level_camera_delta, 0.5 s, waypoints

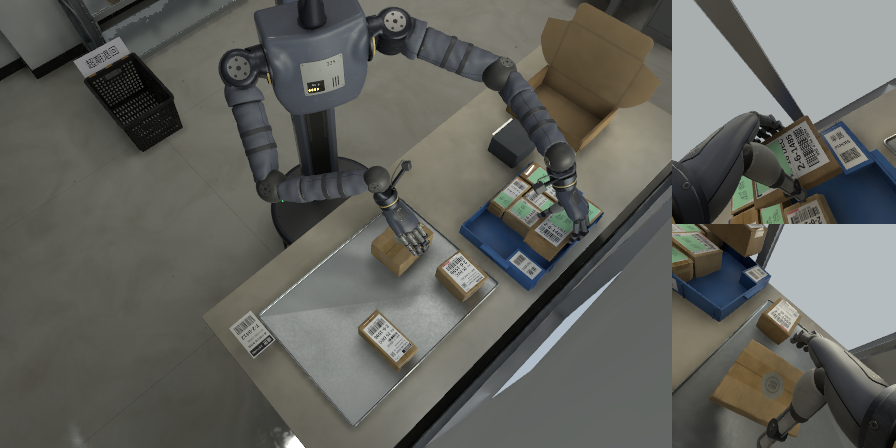R 144 1306 675, 1 100 5, 71 3 -71, 96, tips 15 -31 112, 21 124 112, 4 125 113, -12 125 109, -30 121 88. L 568 1264 657, -10 99 -8, -67 -1 74, 91, tips 15 9 124, 21 -97 125, 4 -97 125, -13 -98 122, -28 -92 108. Base. Camera 1426, -4 88 47, 100 4 0

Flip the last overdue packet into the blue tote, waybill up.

R498538502500500500500t500504503i500496504m500495504r500496503l501496504 L499528497506500500485t500469504i500516501m500510500r500503500l500500500 B500500500
